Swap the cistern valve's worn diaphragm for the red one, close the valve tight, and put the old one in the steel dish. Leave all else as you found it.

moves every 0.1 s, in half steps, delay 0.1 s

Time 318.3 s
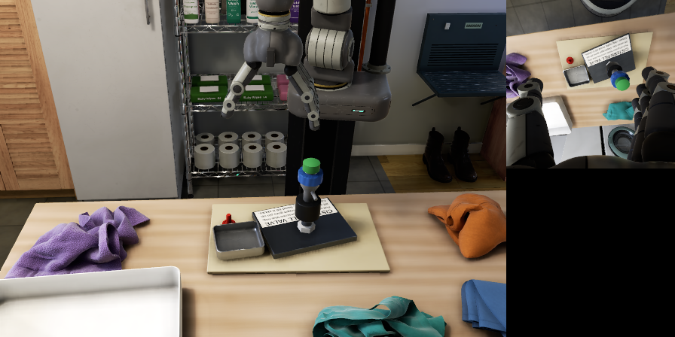C533 R512612475500600500599500489152t500408676i530590678m500590678r470590678e547523565

hold
Ri500503499r500503499
Ri500513494r500513494
Ri500520490r500520490
Ri500527483r500527483
Ri500521485r500521485
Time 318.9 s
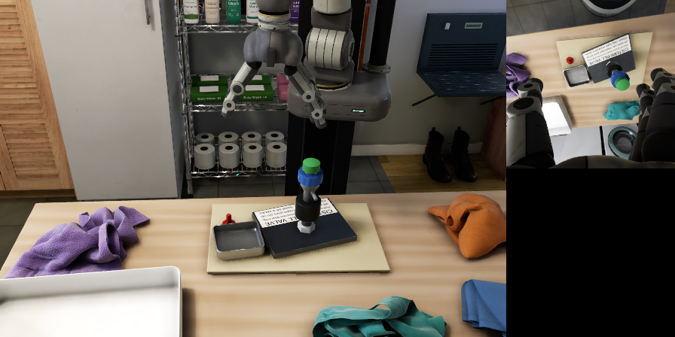C533 R512612475500600500599500489152t500408676i530606671m500590678r470606671e547523565

Ri500514489r500514489
Ri500507494r500507494
hold
Rt500501500m500499500
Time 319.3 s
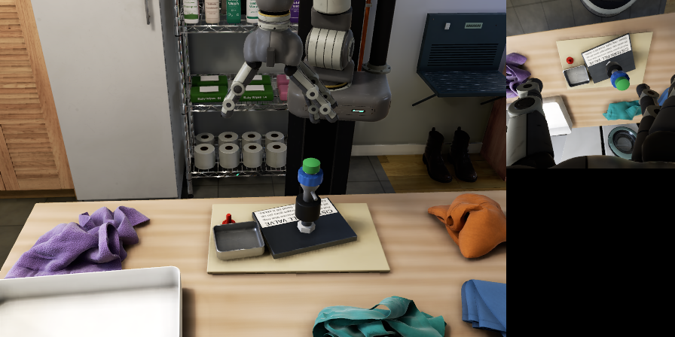C533 R512612475500600500599500489152t500407676i530624658m500590678r470624658e547523565

R507498497500514500500t500509500m500491500
R518494490500536500500t500512500m500488500
R526494485499556498500t500511499m500489499
R529496481499572498500t500509499m500490499
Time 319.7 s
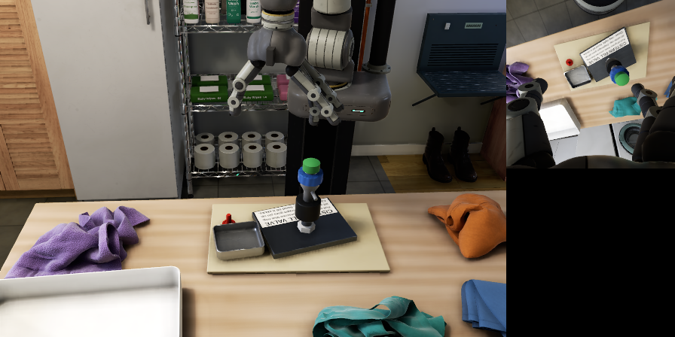C533 R514611474500600500595500470139t500417677i530624657m500579679r470624657e547523565

R529500481499580498500t500507500m500489500
R530502483499582498500t500507500m500488500
R528502484499584498500t500507500m500488500
R526500485497584499500t500507500m500488500
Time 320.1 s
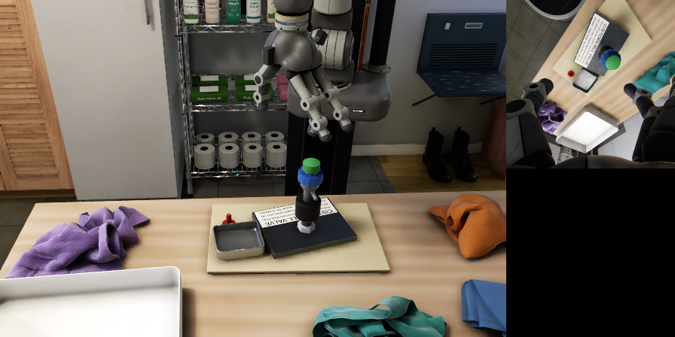C533 R521611470501600499561499421116t500426676i530624657m500566678r470624657e549523563

R526502485497582499500t500508500m500488500
R529502486497582499500t500508499m500488500
R531504485498582501500t500509500m500488500
R530504483498582501500t500509500m500488500
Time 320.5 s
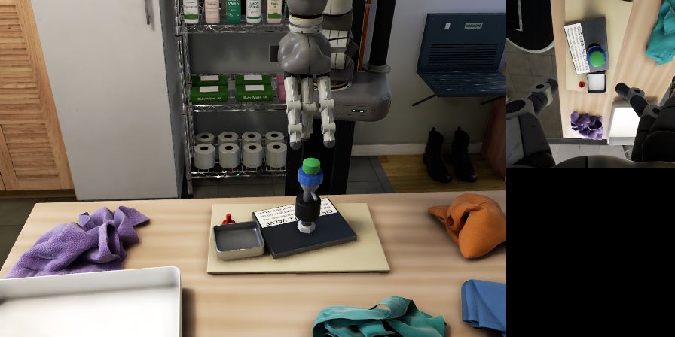C533 R527612466500600497501497400093t500435676i530624657m500551678r470624657e550523562

R528506484498572501500t500510500m500488500
R523510488497556499500t500510500m500490500
R516508491499534498500t500510500m500495500
R507504497500514500500t500510500m500496500
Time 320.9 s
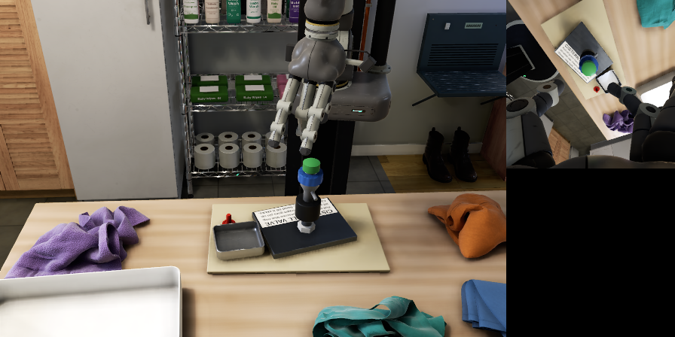C533 R532614463498600497454496411070t500445676i530624657m500538678r470624657e552524560

Rt500511500m500498500
Rt500512500
Rt500503499m500494499
Rt500501500m500499500
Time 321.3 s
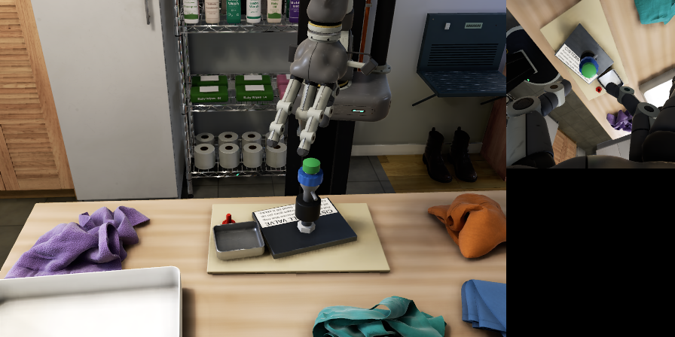C533 R533614463498600497451496413055t500457676i530624657m500536678r470624657e552524560

Rt500502500m500498500
R498502501500512500500t500512498i500496504m500486496r500496504
R498506501500530500500t500505500i500501500m500502500r500501500
R500522500500544500500
R500542500500552500500i500501499r500501499
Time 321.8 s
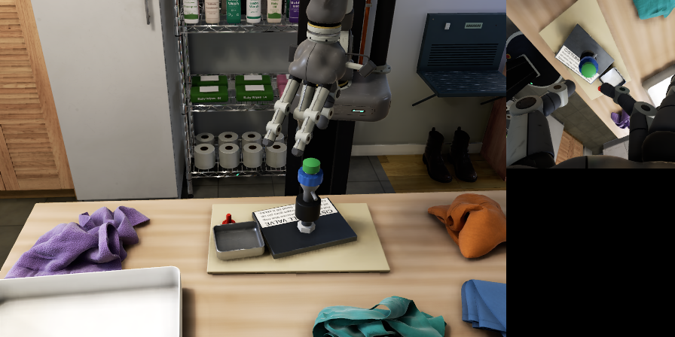C533 R533614463498600497442496419040t500463675i530624658m500526676r470624658e553524560

R498562501500544500500i500501499r500501499
R498572501500526500500
R501564502500512500500
R500548500r500502498
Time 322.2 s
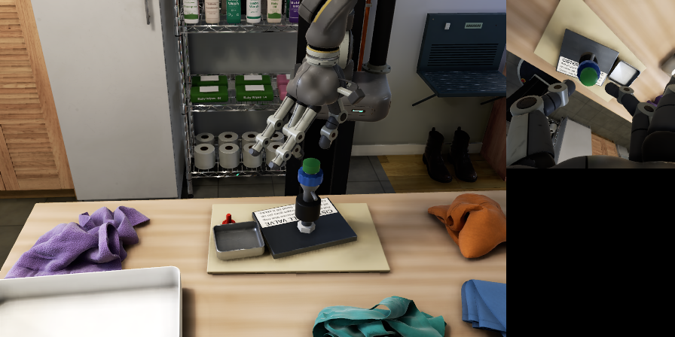C533 R532627463497600498420497440049t500462676i530623658m500535678r470623658e553525556

R500526500
hold
hold
hold
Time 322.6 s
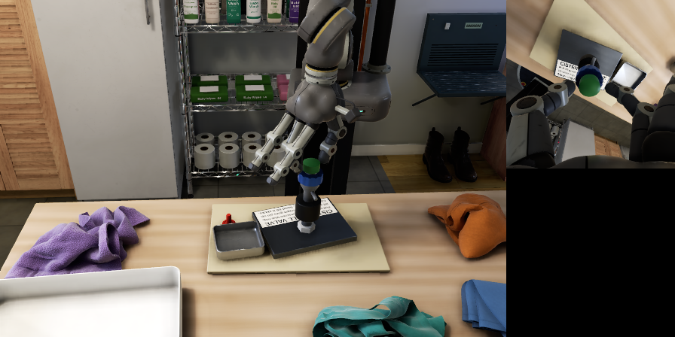C533 R532634463497600498419497442049t500462676i530623658m500535678r470623659e553526553

Rt500502500m500498500r500502498
Rt500511500m500490500
Rt500512500m500489500
Rt500511500m500489500
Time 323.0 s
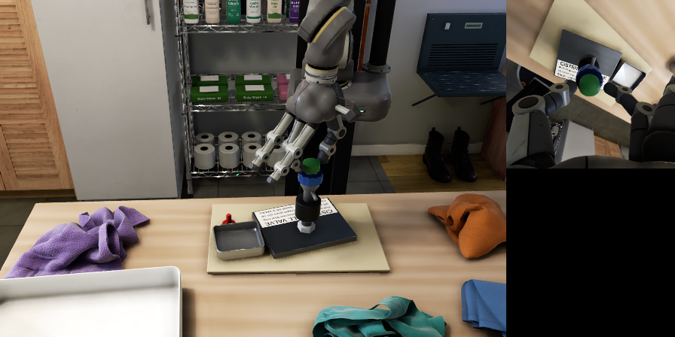C533 R533634463497600498419496441039t500467676i530623658m500530678r470622659e553526554

Rt500505499i500500499m500493498r500502498
R500500500t500514494i500498502m500478491r500499501
R500498500t500525489i500495504m500464482r500495504
R500478500t500527488i500493505m500461480r500493506
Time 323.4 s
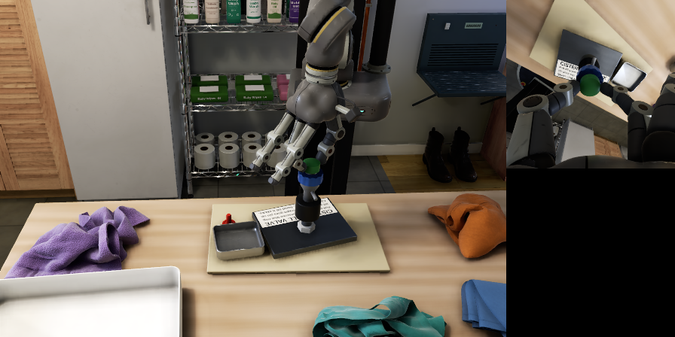C533 R533634463497600498419496441030t500471676i530620661m500525677r470620661e553526554

R500454500t500530488i500492506m500458479r500492506
R501460502t500528489i500495504m500459480r500492506
R500486500t500522492i500497502m500466485r500492505
R499500498500500500500t500517494i500498501m500474490r500492505
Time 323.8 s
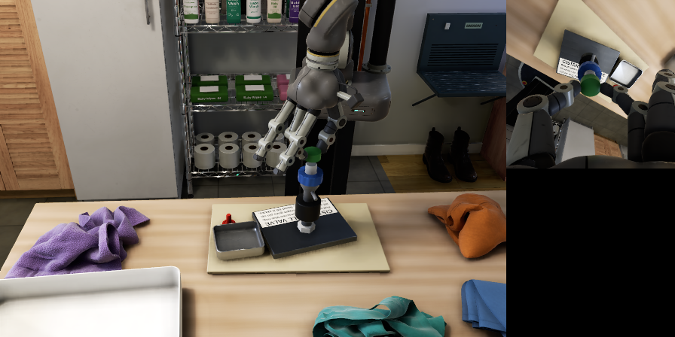C533 R533627463497600498419496441029t500473675i530609670m500525677r470611668e553525556

Rt500513496m500480493
R501498502i500498501r500494503
R503478503500512500500i500497502
R512454508500526500500i500497502r500496502
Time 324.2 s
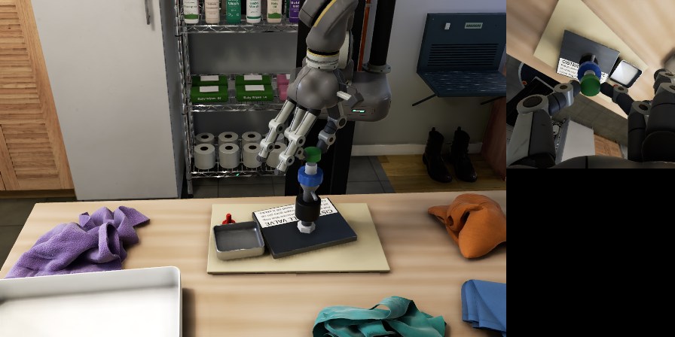C533 R533626463497600498418496442030t500472675i530606671m500525677r470603673e553525556

R536456528500542500500t500516495m500475491r500496502
R561476546500556500500t500519493i500500499m500471488r500496502
R569510551502566499500t500522492i500501499m500466485
R566540548502570499500t500525490i500499500m500463482r500497501
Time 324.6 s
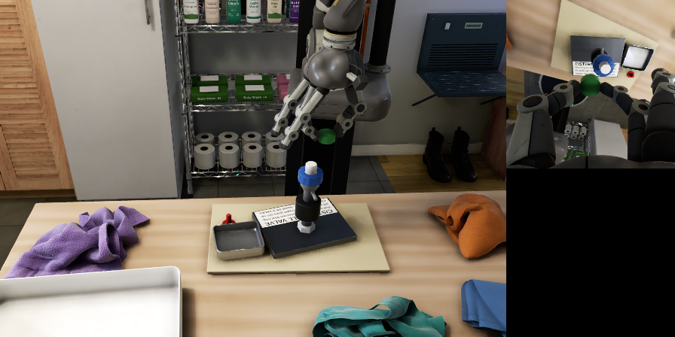C533 R542619470496600498403496475029t500472675i530603673m500525677r470598675e555523564

R557562541502572499500t500528489i500496502m500459480
R550570535500574500500t500529488m500457478r500498501
R542576532500576500500i500496502
R538584527500578500500i500496502
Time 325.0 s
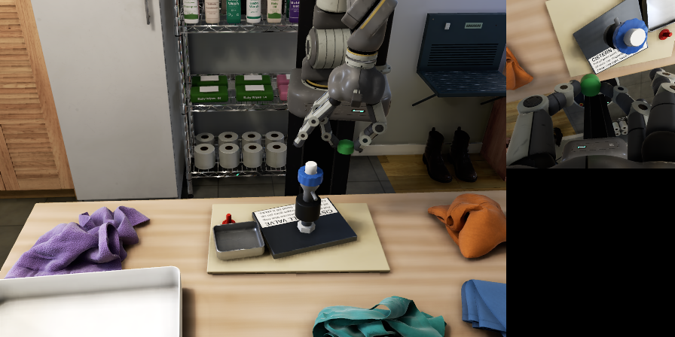C533 R554633479496600501405496530029t500473675i530600674m500525677r470595676e557522568

R531590522500578500500
R526594520500578500500
R520598516499574498500
R514602512499568498500
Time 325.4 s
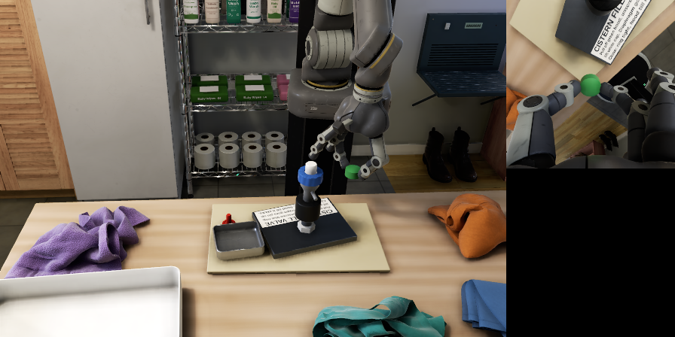C533 R561654484497600504438496578029t500473675i530597676m500525677r470595677e560523561

R509598507498556501500
R503582503498536501500
R501564502500520500500
R500542500
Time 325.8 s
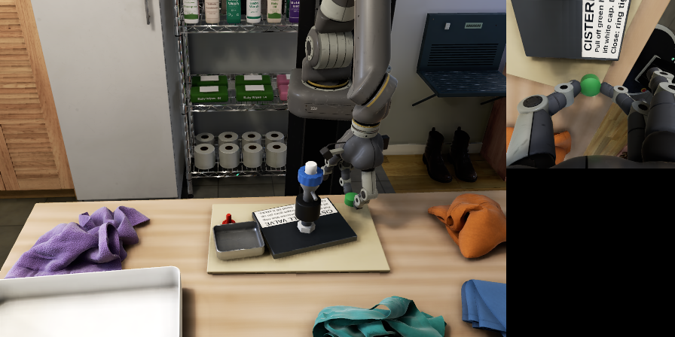C533 R562674485499600504469496595029t500473675i530597676m500525677r470595677e564529548

R500524500
Rt500528488i500498500m500459479r500499500
Rt500522492i500498501m500466485r500498500
Ri500497501
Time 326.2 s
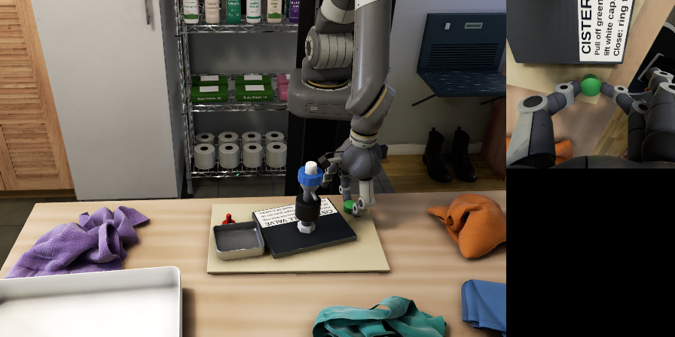C533 R562678485499600504471496596029t500473675i530595676m500525677r470594677e565531543

Rt500521492
Rt500513496i500499500m500479493
R500500500t500502499i500501499m500496499
R500498500t500499500i500502499m500501500
Rt500498500m500502500
Rt500497500m500503500
Rt500495500i500506498m500505500r500506498
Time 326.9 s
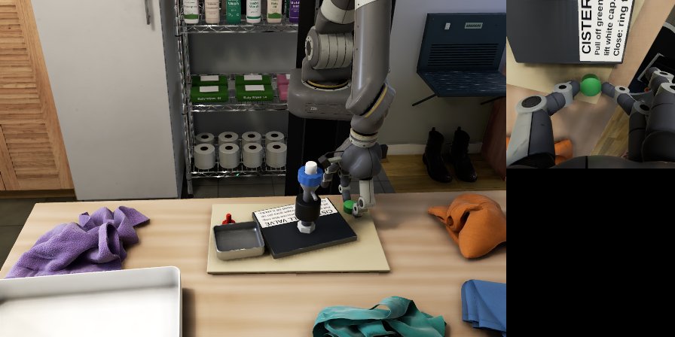C533 R562678485499600504471496596034t500470675i530595676m500528678r470593677e565531543

Rt500494500i500515492m500505500r500515492
Rt500496500i500517490r500517491
R500490500t500494500i500519487m500506500r500516490
R500466500500502500500t500490500i500515489m500510500r500514490
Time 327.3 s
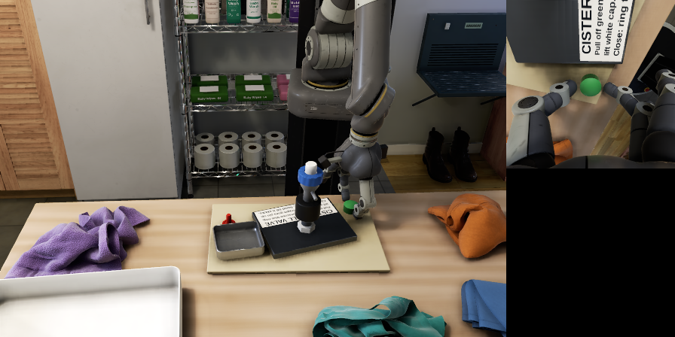C533 R562678485499600504471496596045t500465675i530610668m500533678r470608669e565531543

R500440500498506501500i500511492m500509500r500512491
R497418499497514499500i500506495r500510492
R494406496500522500500r500505496
R491402493502528499500r500504497
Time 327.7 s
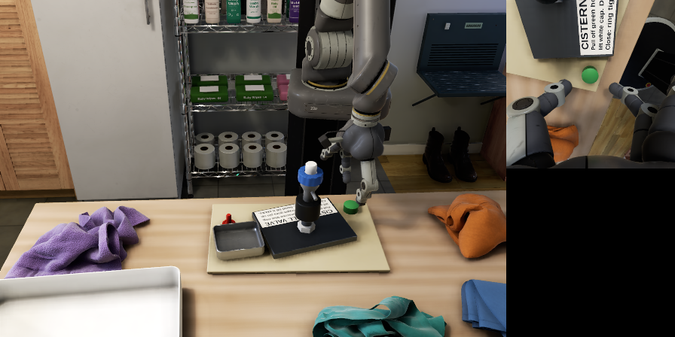C533 R562663485499600503478497598062t500456675i530624658m500542678r470622659e563526553

R485404489502532499500
R478406483500534500500
R470408476500536500500
R462414471500536500500
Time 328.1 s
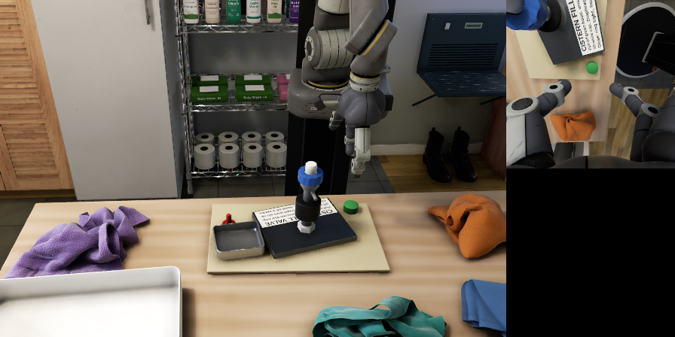C533 R559644483500600503499497600063t500456675i530624657m500542678r470625656e560522565

R450424465503536501500
R439438454503534501500
R430460447500532500500
R425484445500530500500
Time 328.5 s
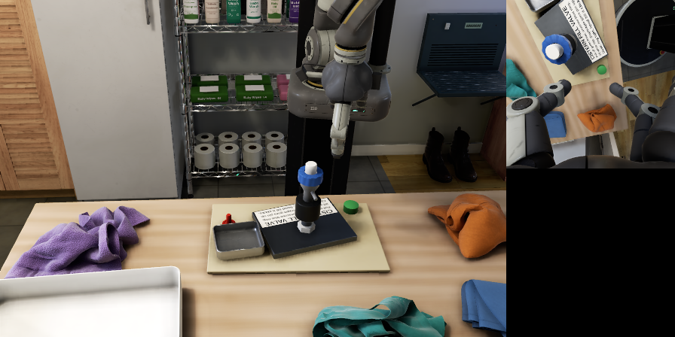C533 R547626474501600503529497596063t500456675i530624657m500542678r470625656e559522565

R429502450500526500500
R447520462498518501500
R468526476498512501500
R487516490
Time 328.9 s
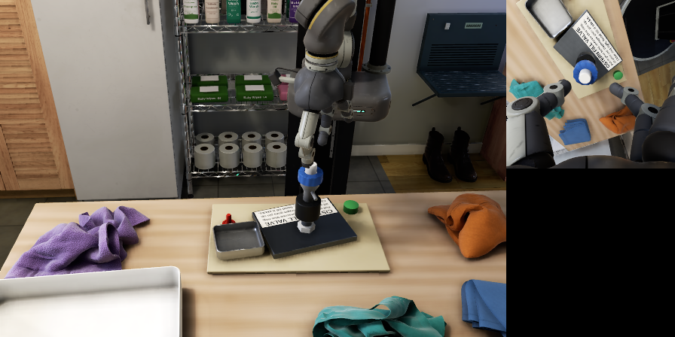C533 R534628464502600503545496589063t500456675i530624657m500542678r470625657e558526553

hold
hold
hold
R500522500
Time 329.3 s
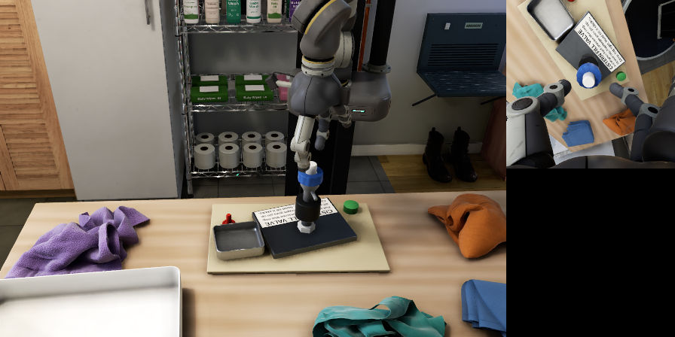C533 R533629464502600502546497589063t500456675i530624657m500542678r470625657e558527551

R500544500
R501552497
R502544499
R500526500
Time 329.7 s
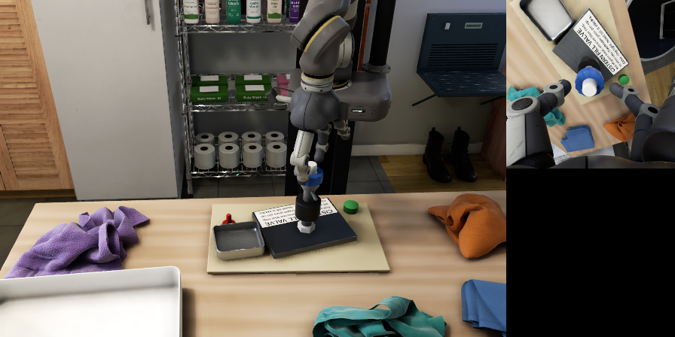C533 R533638463502600503546497589063t500456675i530624657m500542678r470625657e558528548

hold
hold
hold
Rt500508500m500492500
R501500502t500512500m500488500
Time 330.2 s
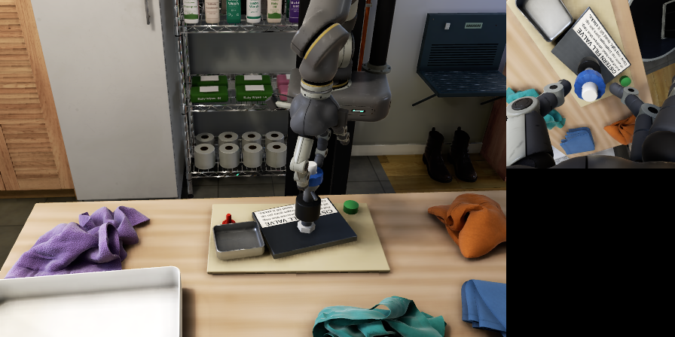C533 R533640463502600502546497589063t500456675i530624657m500542678r470625657e558529547

Rt500512500m500488500
Rt500502500m500496499r500499501
Rt500511497i500495504m500484495r500495505
Rt500522493i500493506m500467487r500493506
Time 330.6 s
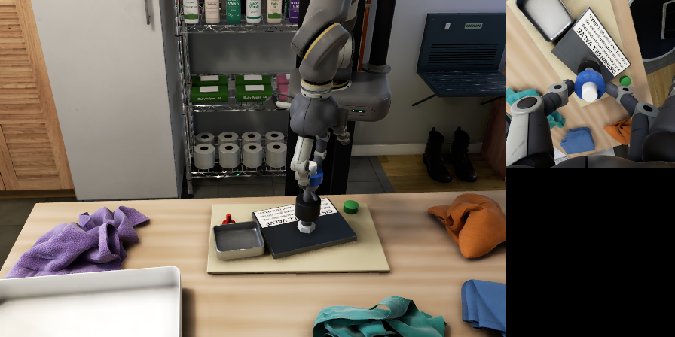C533 R533640463502600502546497589048t500462676i530624657m500534678r470625657e558529547

Rt500530490i500492506m500458482r500493506
Rt500529490i500492506m500460483r500492506
R500500500500494500500t500532489i500492506m500457481r500492506
R500504500500482500500i500492505r500492506
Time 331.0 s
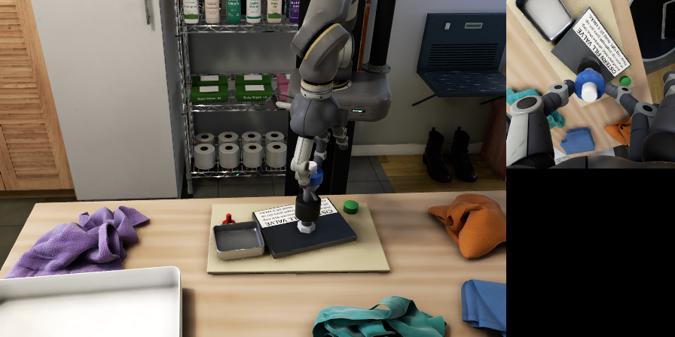C533 R533640463502600502545497589045t500463675i530615665m500532677r470615665e558529547

R500506500500456500500i500492505r500492505
R498506501500424500500i500492505r500492505
R498504501500402500500i500492505
R498502501501394502500i500492505r500494504
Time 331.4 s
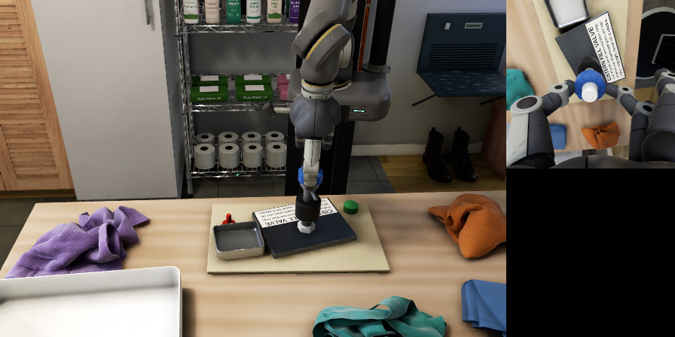C533 R533640463501600502504498600045t500464675i530605671m500532677r470606671e557528547

R498500501500394500500i500493504r500495503
R498500501500394500500
R498498501500396500500r500499500
R500498500500396500500
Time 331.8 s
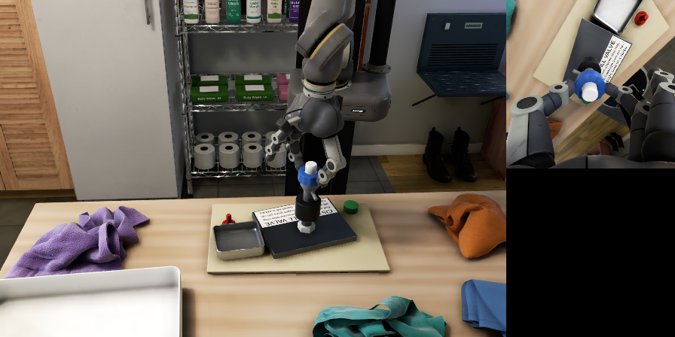C533 R533640463498600502430497572045t500464675i530597676m500532677r470600674e554528549

R499498498500396500500i500499500r500499500
R499498498500398500500r500497501
R499498498500400500500
R500498500500402500500i500498500r500496501
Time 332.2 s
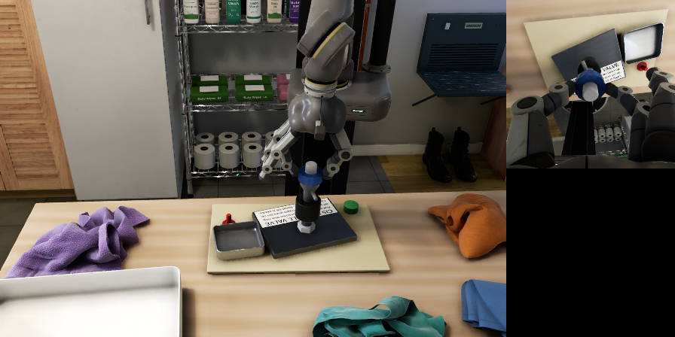C533 R533640463497600500400497501045t500464675i530596676m500532677r470598675e552527550

R500498500499402498500
R499498498499400498500
R499498498500400500500e481498506
R500498500500402500500
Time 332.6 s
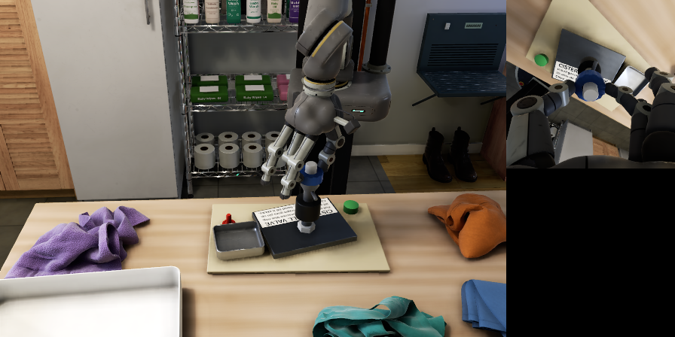C533 R533640463498600498427497432045t500464675i530594676m500532677r470595676e549527551

R500498500500404500500
R500498500500406500500
R500498500500406500500
R500498500500406500500
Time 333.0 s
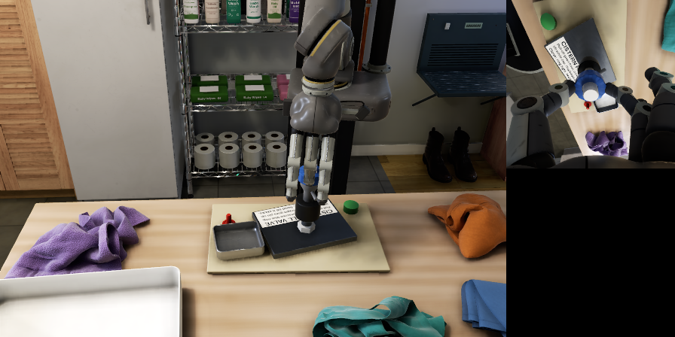C533 R533640463500600497491497400045t500464675i530594676m500532677r470595676e546527553

R500498500500406500500
R502498499500404500500
R500498500500404500500
R500498500500404500500
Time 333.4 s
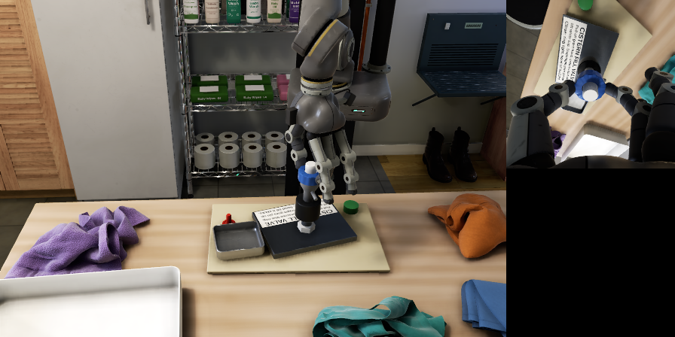C533 R533640463501600497560497420044t500464675i530594676m500532677r470595676e543527553

R500498500500402500500
R500498500500402500500
R501498502500402500500
R501498502500400500500
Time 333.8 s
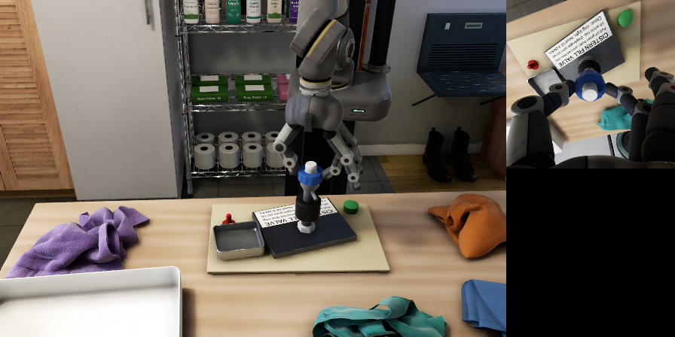C533 R533640463503600499598497482045t500464675i530594676m500532677r470595676e540528552

R500498500500400500500
R500498500500410500500
R501500502500448500500
R500500500500484500500
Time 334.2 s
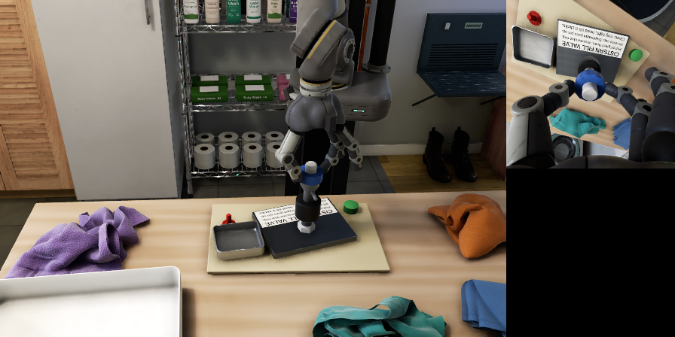C533 R533639463503600501587497549044t500464675i530594676m500532677r470595676e537529552

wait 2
Rt500522494m500468489
Rt500507499m500490498
Rt500499500m500501500
Rt500498500m500502500
R501500502t500497500m500502500
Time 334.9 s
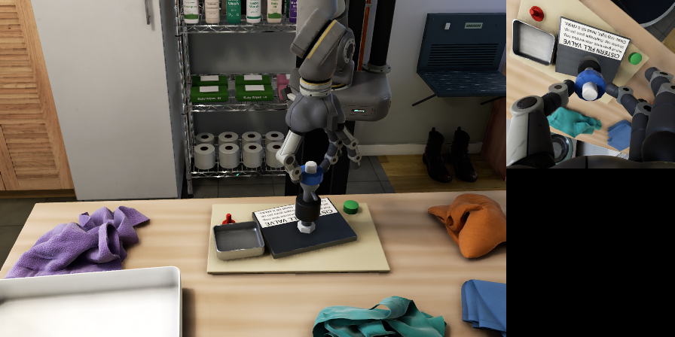C533 R533639463503600501586497551049t500462676i530594676m500535678r470595676e536529552

Rt500496500m500503500
Ri500504498m500504500r500504498
Rt500497500m500503500
Rt500499500i500513494m500502500r500513493
Ri500515492r500519489
